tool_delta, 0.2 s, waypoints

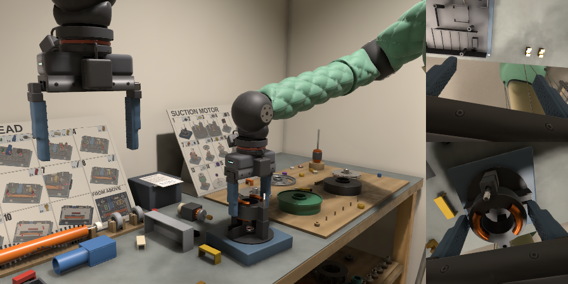R 83 288 775, 0 100 0, 79 0 61, 84. L -164 98 488, 0 100 0, 79 0 62, 110. Base. Camera 1204, 0 18 98, 100 -1 0

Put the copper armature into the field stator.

R500503500499500499500 L500500500500500500500 B500500500
